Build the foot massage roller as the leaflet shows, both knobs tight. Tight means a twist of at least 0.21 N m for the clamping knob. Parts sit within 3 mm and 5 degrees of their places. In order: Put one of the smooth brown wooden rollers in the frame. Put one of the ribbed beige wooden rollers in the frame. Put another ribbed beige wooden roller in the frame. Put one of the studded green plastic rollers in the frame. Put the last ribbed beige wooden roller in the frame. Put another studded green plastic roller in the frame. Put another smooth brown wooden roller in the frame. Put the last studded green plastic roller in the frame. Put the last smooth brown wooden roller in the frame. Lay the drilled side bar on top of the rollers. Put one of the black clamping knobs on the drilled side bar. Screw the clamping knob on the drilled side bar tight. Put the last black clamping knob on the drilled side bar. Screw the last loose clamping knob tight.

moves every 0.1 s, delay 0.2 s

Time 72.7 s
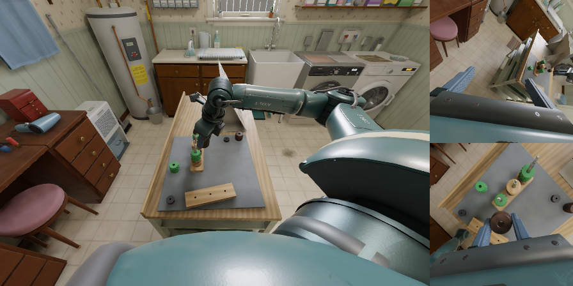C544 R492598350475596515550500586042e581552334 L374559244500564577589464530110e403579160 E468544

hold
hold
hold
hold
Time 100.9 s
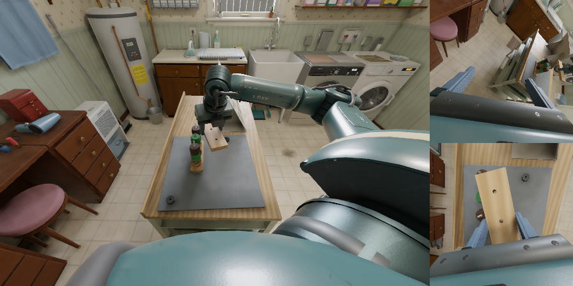C544 R500593360491596528596500530058e579552335 L374559244500564577589464530110e403579160 E468544

R501509521501513500500
R500507514501508500500
R499503507500504500500
R500501503500502500500
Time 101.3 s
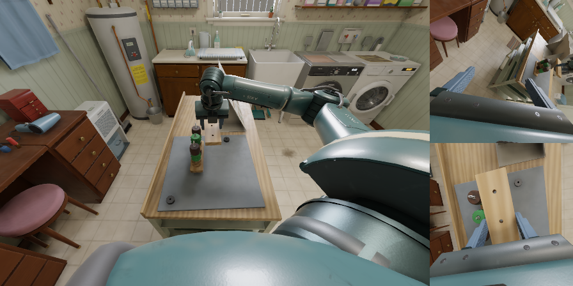C544 R500597371498596529600500506058e574554337 L374559244500564577589464530110e403579160 E468544

hold
hold
hold
hold
hold
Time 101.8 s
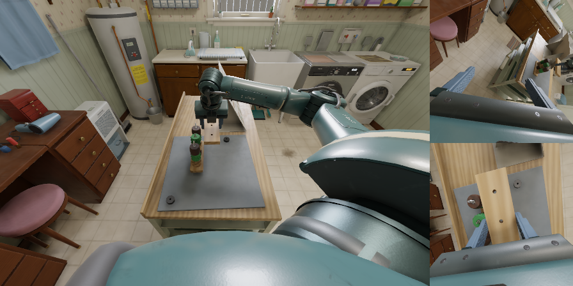C544 R500598372499596529600500505058e573554337 L374559244500564577589464530110e403579160 E468544

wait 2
R489500499
R477501499e480499506
R466502498
R462502498
R470505498
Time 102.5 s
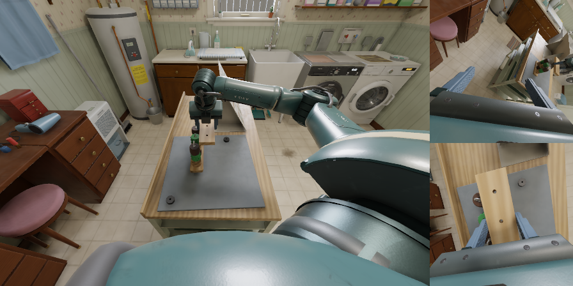C544 R492598371499596529600500505058e565554339 L374559244500564577589464530110e403579160 E468544

R482507499
R493508499
R498507500
R500504500
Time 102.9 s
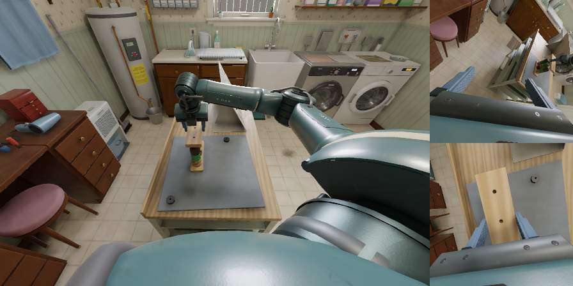C544 R483601370499596529600500505058e557556340 L374559244500564577589464530110e403579160 E468544

hold
hold
hold
R500505500
R500510500
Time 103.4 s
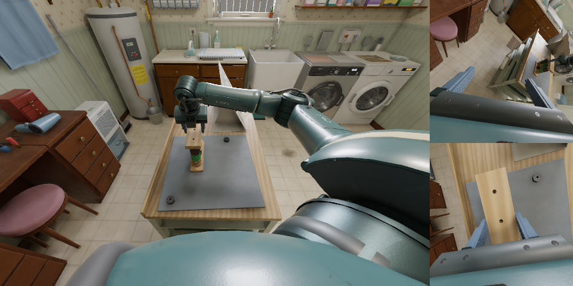C544 R483602370499596529600500505058e557557340 L374559244500564577589464530110e403579160 E468544

R500512500
R500510500
R500506500
R500503500500500500510
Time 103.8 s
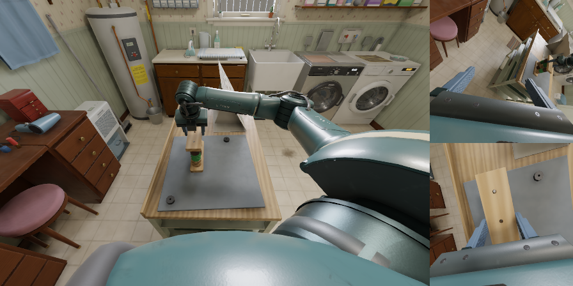C544 R483607370499596529600500505058e557558339 L374559244500564577589464530110e403579160 E468544

hold
hold
hold
hold
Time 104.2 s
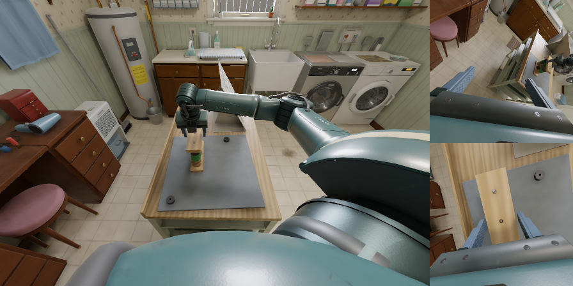C544 R483608370499596529600500505068e557559339 L374559244500564577589464530110e403579160 E468544

hold
R501490500
R503480500
R507473503500499500500
R513472507500498500496
R522474515501496500500
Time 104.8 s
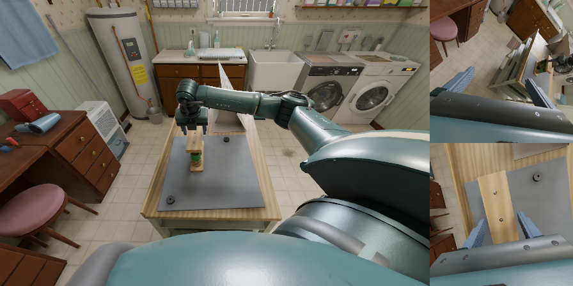C544 R483604370499596529600500505068e558557339 L374559244500564577589464530110e403579160 E468544

R531478521501494500495
R537485525501493500500
R538493526501493500496
R536509524501492500500
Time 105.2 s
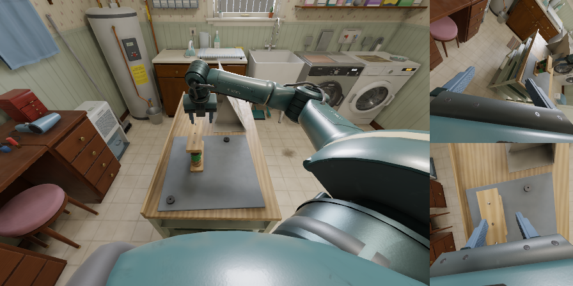C544 R494592378496595530599500512061e569551339 L374559244500564577589464530110e403579160 E468544

R531524521501491500497
R526535518501492500500
R521540515502494500500
R517543512502495500500
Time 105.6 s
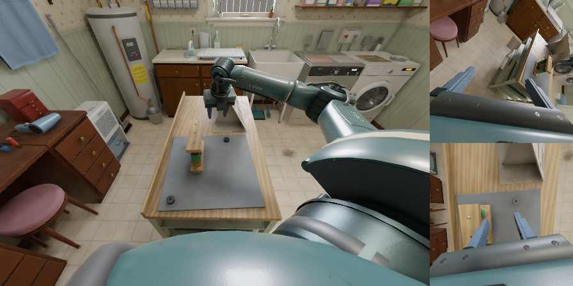C544 R507596387493595531597500522054e578552336 L374559244500564577589464530110e403579160 E468544

R515544510501495500496
R513544509501495500500
R512542508501495500500
R509533506501496501500
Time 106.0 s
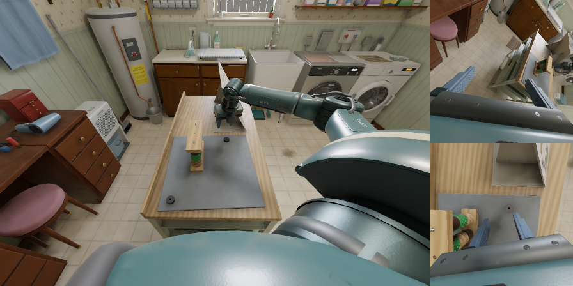C544 R515614392490594532595500531050e583556333 L374559244500564577589464530110e403579160 E468544

R505521504500497501500
R503510502500498500500
R501504501
hold
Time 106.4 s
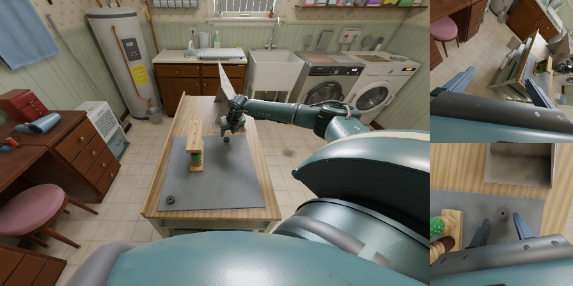C544 R519628395487594531593500537050e583561331 L374559244500564577589464530110e403579160 E468544

hold
hold
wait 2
R500508501
R499516503
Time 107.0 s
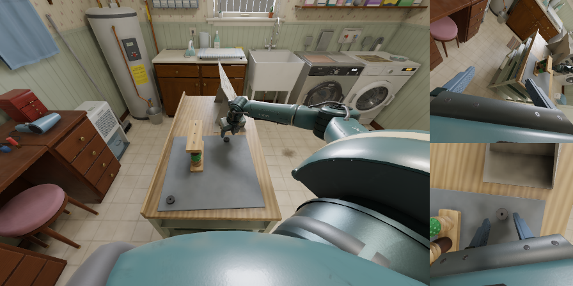C544 R519629395487594532593500537050e583561331 L374559244500564577589464530110e403579160 E468544

R498520504
R498519504e492505502
R499516503
R499512503
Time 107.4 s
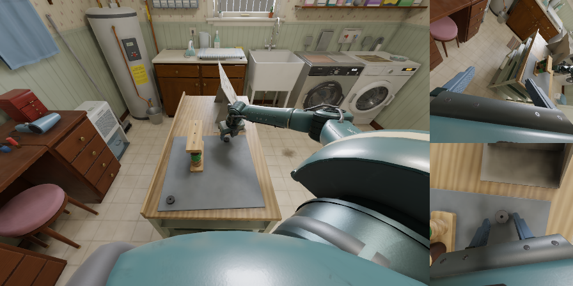C544 R519637397487594531593500537050e580564332 L374559244500564577589464530110e403579160 E468544

R499507502
R500503501
hold
hold
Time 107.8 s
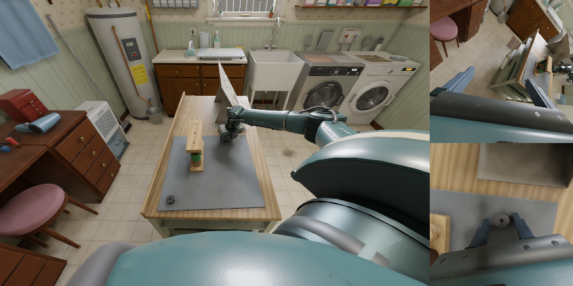C544 R518640398487594532593500537050e578565332 L374559244500564577589464530110e403579160 E468544

R500500500500500500471
hold
hold
hold
hold
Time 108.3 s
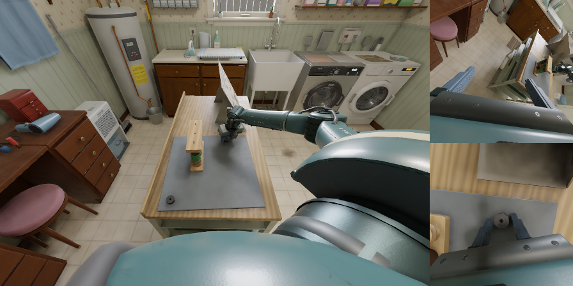C544 R519640398487594532593500537033e578565332 L374559244500564577589464530110e403579160 E468544

hold
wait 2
R500490499
R499478497
R495465495
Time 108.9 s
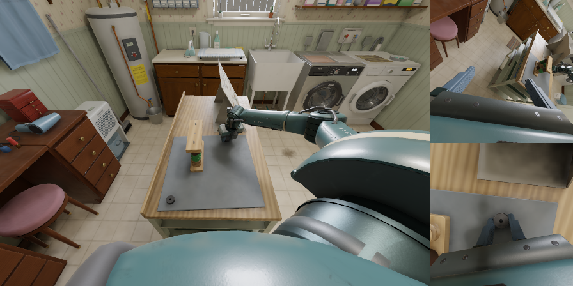C544 R518640398487594532593500537031e578565332 L374559244500564577589464530110e403579160 E468544

R490458492500499500500
R484455489500497500500
R479457487500496500500
R475460486500496500500
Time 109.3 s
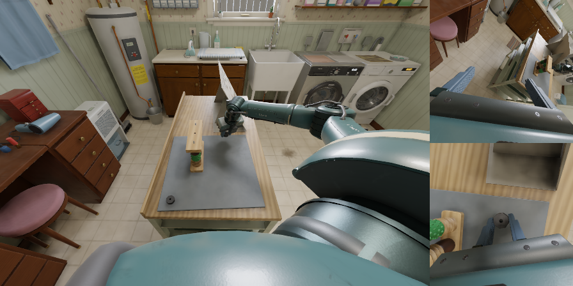C544 R516624395487594532592500538031e582559332 L374559244500564577589464530110e403579160 E468544

R472464485499496500500
R469468483499496500500
R465471480500497500500
R463476479500497500500
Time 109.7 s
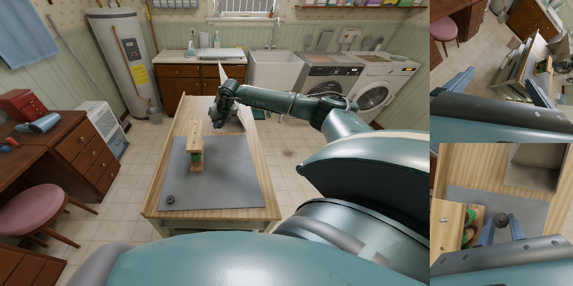C544 R506609389485594531590500543031e579556334 L374559244500564577589464530110e403579160 E468544

R464480480500497500500e476493509
R472487485500497500500
R481492490
R491497494
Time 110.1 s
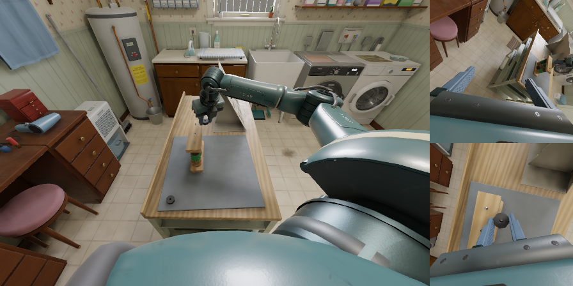C544 R490597380484594530588500548031e568553338 L374559244500564577589464530110e403579160 E468544

R496498498
hold
R500500500
hold
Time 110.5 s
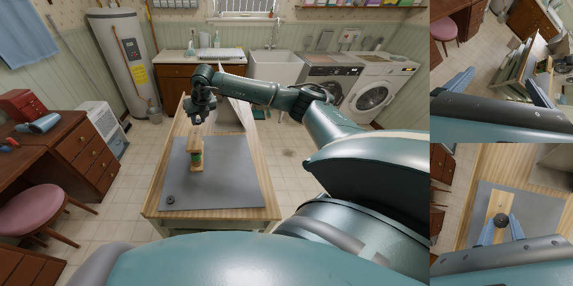C544 R486596378483594530587500549031e566553339 L374559244500564577589464530110e403579160 E468544

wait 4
R495504510
R491508518
R490511518
R493511513
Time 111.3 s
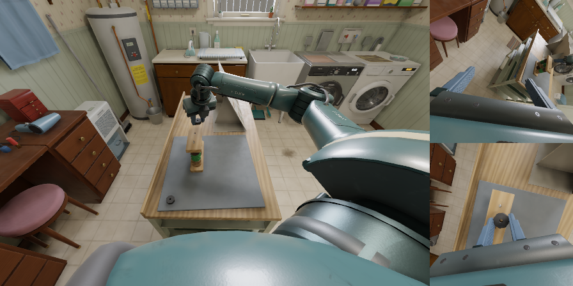C544 R484597381483594530587500549031e563553340 L374559244500564577589464530110e402579160 E468544

R497509506
R499507502
R500505500
hold
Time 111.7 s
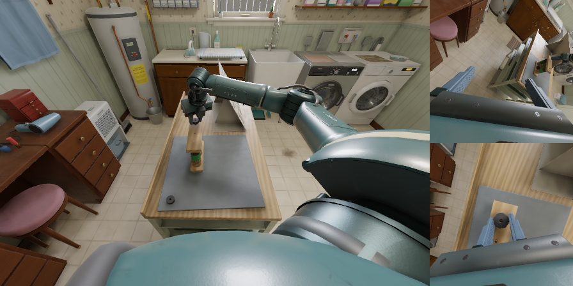C544 R482601385483594530587500549031e561555340 L374559244500564577589464530110e403579160 E468544

hold
R500500500500500500511
hold
hold
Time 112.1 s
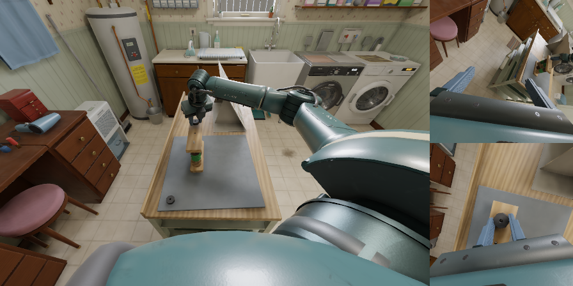C544 R482602385483594530587500549032e561555340 L374559244500564577589464530110e403579160 E468544

R500500500
R500500500499500499500
R500501500496500498500
R500501500493500497500
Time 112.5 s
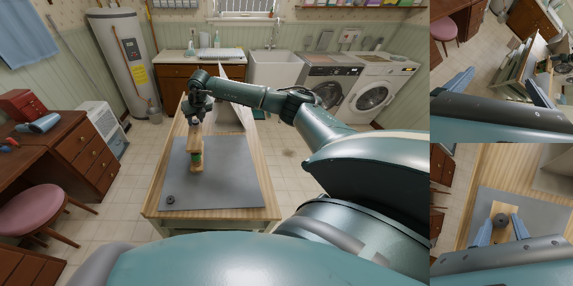C544 R482602385484594529587500549042e560555340 L374559244500564577589464530110e403579160 E468544

R500501500490500494500
R500501500488500493500
R500502499487500493500
R500502499487500493500
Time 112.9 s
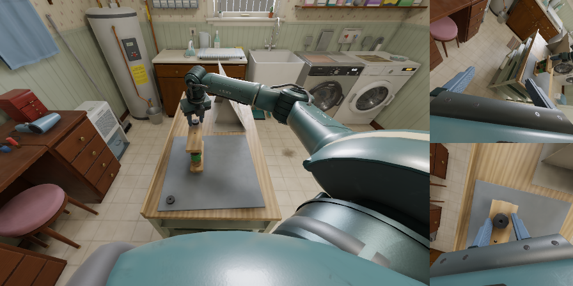C544 R482603385491598516587500549042e553554340 L374559244500564577589464530110e403579160 E468544

R500501500490500494500
R500500500493495496500
R500500499497477498500
R501500500500459499500
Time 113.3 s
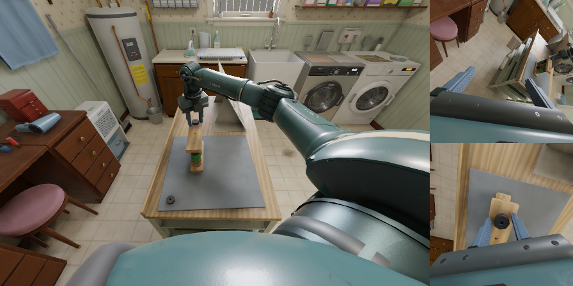C544 R482603385499600500586500551042e543552341 L374559244500564577589464530110e403579160 E468544

R500500500501451499500
R500500500500450499500
R500500500500449500500
R500500501500449500500
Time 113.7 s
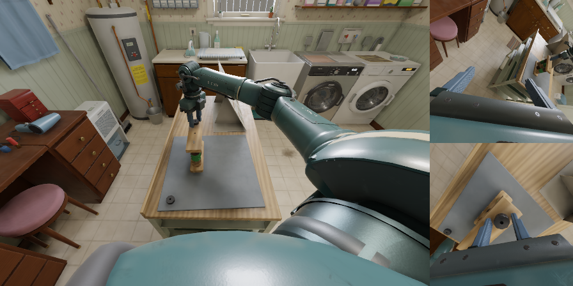C544 R482603384500600500536500593042e543551341 L374559244500564577589464530110e403579160 E468544

R500500500500450500500
R500500500500449500500
R500500500500449500500
R500500500500450499500
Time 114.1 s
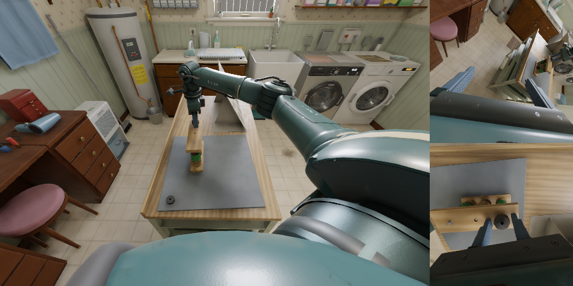C544 R482603385500600500462500593042e543550341 L374559244500564577589464530110e403579160 E468544

R500500500500450499500
R500500500500449500500
R500500500500449500500
R500500500500449500500
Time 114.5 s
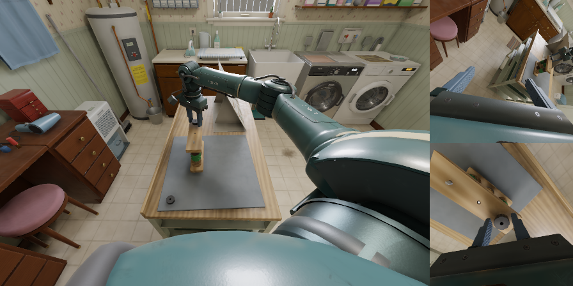C544 R482603385500600500409500542042e543549341 L374559244500564577589464530110e403579160 E468544

R500500500500450500500
R500500500500450500500
R500500500500449499500
R500500501501454499500
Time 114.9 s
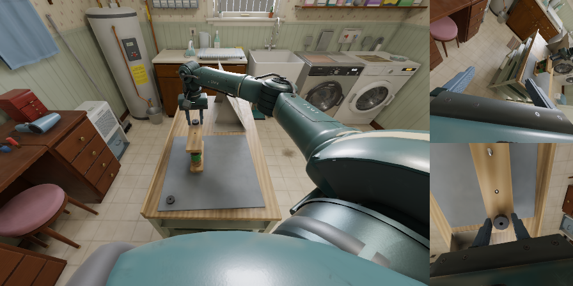C544 R482603384500600500405500469042e544548341 L374559244500564577589464530110e403579160 E468544

R500500500500472500500
hold
R500500500500499500500
hold
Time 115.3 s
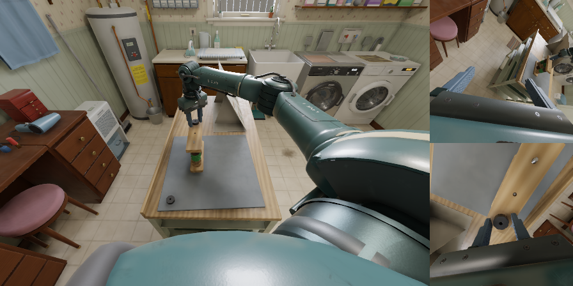C544 R482603385500600500427500432042e543548341 L374559244500564577589464530110e403579160 E468544

R500500500
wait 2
R500499501500500500484
R500499501500504500500
R500499501500523500500
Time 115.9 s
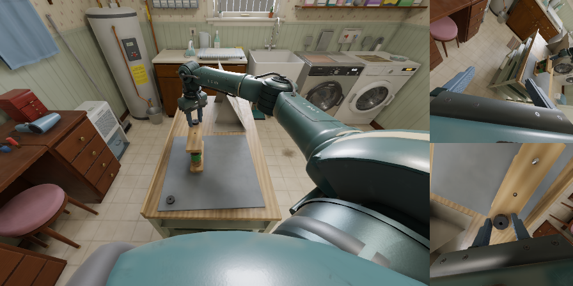C544 R482603385500600500427500432036e543547341 L374559244500564577589464530110e403579160 E468544

R500500500500543500500
R500500500500553501500
R500500500500556501500
R500500500500556501500
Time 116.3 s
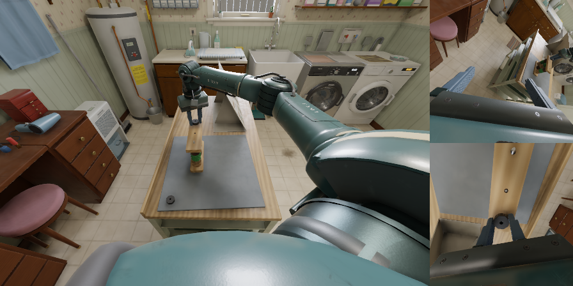C544 R482603385500600500403500478031e543548341 L374559244500564577589464530110e403579160 E468544

R499500500500556501500
R499500500500556501500
R499500500500555501500
R499500500500555501500
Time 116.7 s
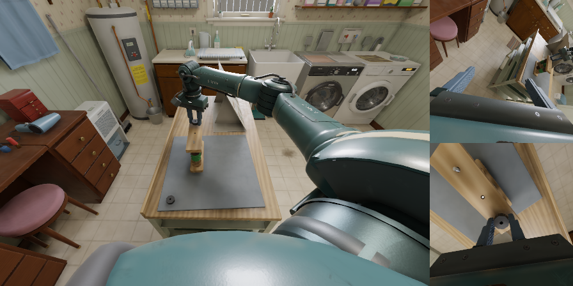C544 R482603385501600500418500557031e543549341 L374559244500564577589464530110e403579160 E468544

R499500500500556501500
R499500500500556501500
R499500500500555501500
R499500500501555501500
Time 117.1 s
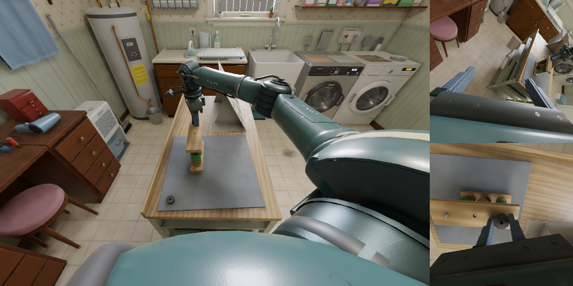C544 R482603385501600499486501599031e543549341 L374559244500564577589464530110e403579160 E468544

R500500500501556501500
R500500500500556501500
R500500500500556500500
R499500500500555500500
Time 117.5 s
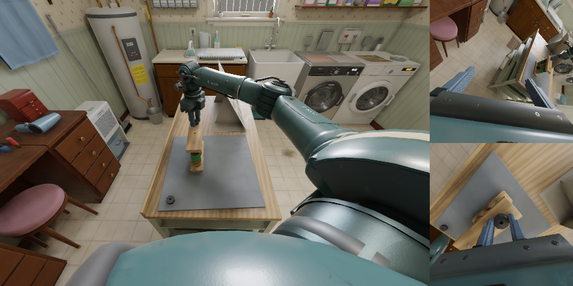C544 R482603385500600500555500584031e543550341 L374559244500564577589464530110e403579160 E468544

R500500500500555500500
R500500500500556501500
R500500500500556501500
R500500500500556500500
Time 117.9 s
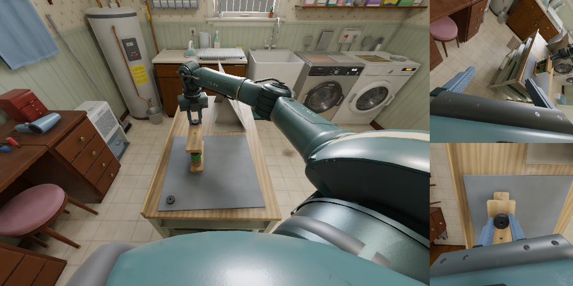C544 R482603385500600500600500507031e543551341 L374559244500564577589464530110e403579160 E468544

R500500500500556501500
R500500500500556501500e498507499
R500500500500555501500
R500500500500555501500
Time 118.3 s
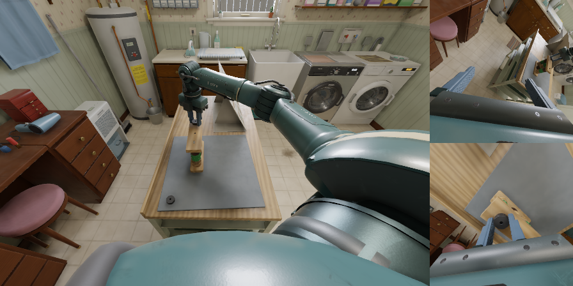C544 R482603385500600500579500439031e543552340 L374559244500564577589464530110e403579160 E468544

R500500500500556501500
R500500500500556501500
R500500500500552500500
R500500500500533500500
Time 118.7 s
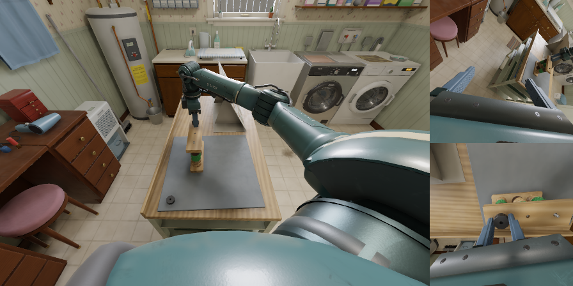C544 R482604385500600500509500400031e542555340 L374559244500564577589464530110e403579160 E468544

hold
hold
hold
R500500500500500500510
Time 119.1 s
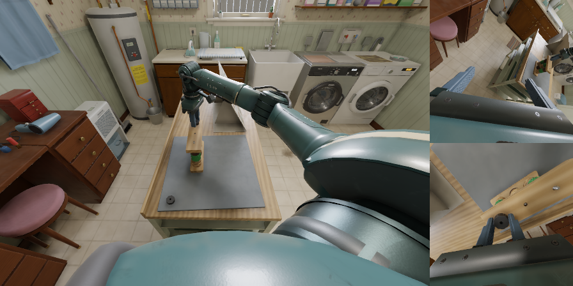C544 R482604385500600500470500404031e542556340 L374559244500564577589464530110e403579160 E468544

hold
hold
hold
R500500500500488500500
R500500500500466500500
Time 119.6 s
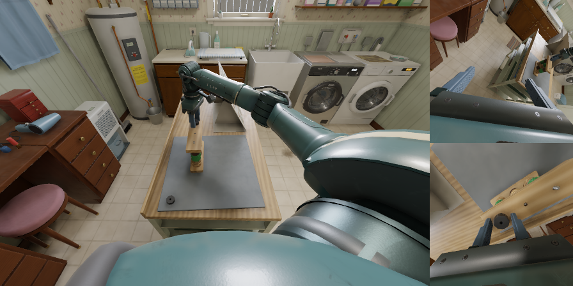C544 R482604385500600500470500405041e541556340 L374559244500564577589464530110e403579160 E468544

R500500500500450500500
R500500500500445500500
R500500500500445500500
R500500500500444500500
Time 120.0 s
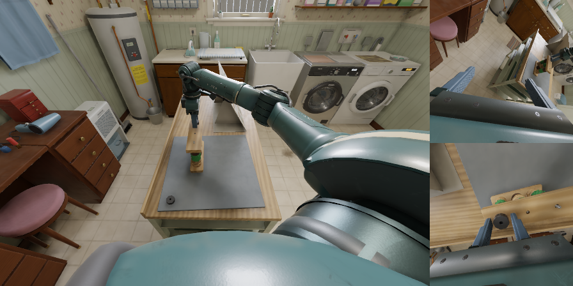C544 R482604385500600500513500401041e542555340 L374559244500564577589464530110e403579160 E468544

R500500501501444500500
R500500501501445500500
R500500500500445499500
R500499500500444499500
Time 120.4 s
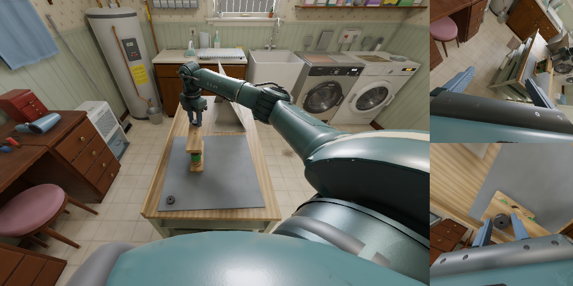C544 R482604385500600500582500442041e542553340 L374559244500564577589464530110e403579160 E468544

R500500500500444500500
R500500500500445500500
R500500500500445500500
R500500500500444500500
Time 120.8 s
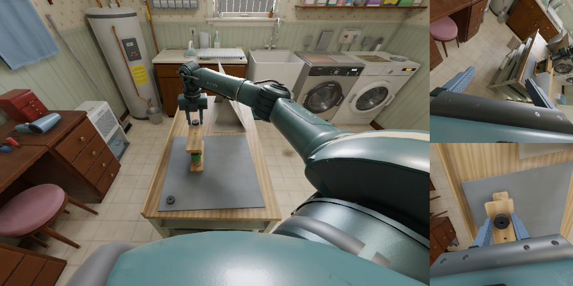C544 R482604385500600500595500530041e543552341 L374559244500564577589464530110e403579160 E468544

R500500500500445500500
R500500500501445500500
R500500500501444500500
R500500500500444499500
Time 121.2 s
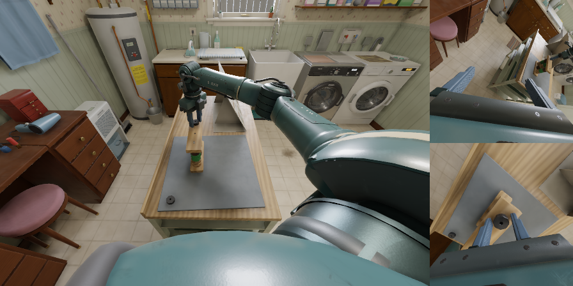C544 R482604385500600500552500586041e543551341 L374559244500564577589464530110e403579160 E468544

R500500500500445499500
R500500500500445500500
R500500500500444500500
R500500500500444499500
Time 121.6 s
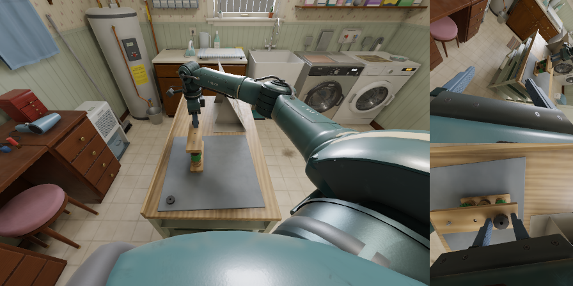C544 R482604385500600500472500596041e543550341 L374559244500564577589464530110e403579160 E468544

R500500500500445499500
R500500500500445500500
R500500500500444500500
R500500500500444500500
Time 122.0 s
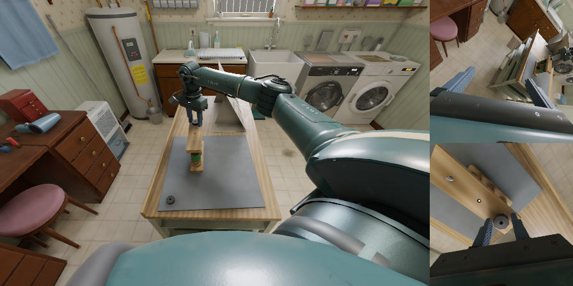C544 R482604385500600500407500536041e543548341 L374559244500564577589464530110e403579160 E468544

R500500500500445499500
R500500500500445499500
R500499500500457500500
R500500500500478500500
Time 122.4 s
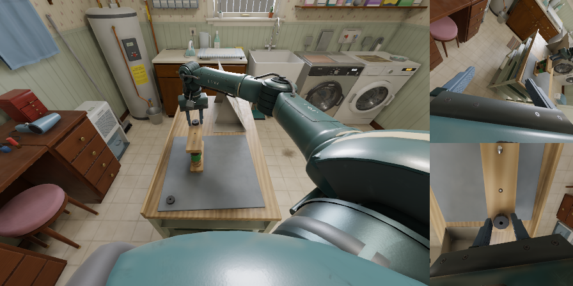C544 R482604385500600500406500465041e543548341 L374559244500564577589464530110e403579160 E468544

hold
R500500500
hold
R500500500500500500485
